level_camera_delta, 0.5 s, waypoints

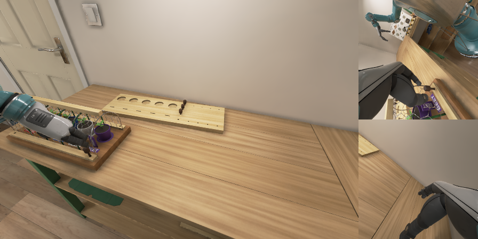R 445 179 102, 0 100 0, 46 0 89, 96, tips 15 -12 123, 21 106 124, 4 106 125. L -286 318 304, 11 93 36, -96 0 29, 15, tips 15 -25 124, 15 -68 126, 6 -43 74. Base. Head 27 37. Camera 418, 0 61 79, 100 0 0

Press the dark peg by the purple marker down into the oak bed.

R500500500t500500500 L486497504495493501501t500500500i501501499m500500500 B500500500 E499500
